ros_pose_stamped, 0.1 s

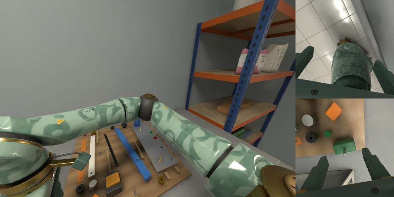R 467 -4 92, 0 0 -100, -97 23 0, 63. L 330 350 63, -7 -1 -100, 49 -87 -3, 110. Base. Head -46 20. Camera 222 -67 423, 65 -67 -35, -72 -70 0
right_pose: {position: {x: 0.4674, y: -0.0036, z: 0.0916}, orientation: {x: -0.619, y: 0.785, z: -0.001, w: 0.002}}
right_gripper: {position: 0.0628}
left_pose: {position: {x: 0.3300, y: 0.3497, z: 0.0626}, orientation: {x: -0.966, y: -0.255, z: 0.036, w: 0.006}}
left_gripper: {position: 0.1100}
base: {forward: 0.0000, left: 0.0000, turn_left: 0.000}
head: {pan: -0.800, tilt: 0.355}

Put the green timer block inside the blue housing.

right_pose: {position: {x: 0.4672, y: -0.0027, z: 0.0841}, orientation: {x: -0.619, y: 0.785, z: -0.001, w: 0.003}}
left_pose: {position: {x: 0.3300, y: 0.3498, z: 0.0626}, orientation: {x: -0.966, y: -0.255, z: 0.035, w: 0.007}}
base: {forward: -0.0002, left: 0.0000, turn_left: 0.000}
